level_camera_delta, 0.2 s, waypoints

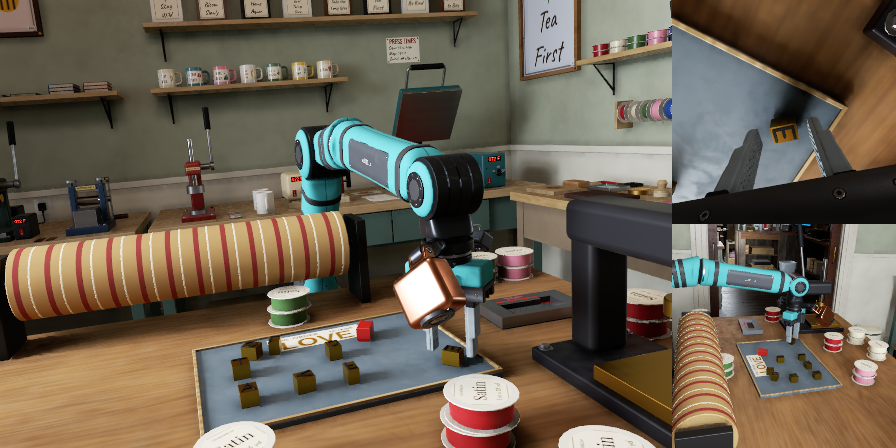R 139 308 712, 0 100 0, 83 0 -55, 47. Base. Camera 346, -1 17 99, 100 8 0

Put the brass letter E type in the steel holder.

R501506500499502500500 B500500500
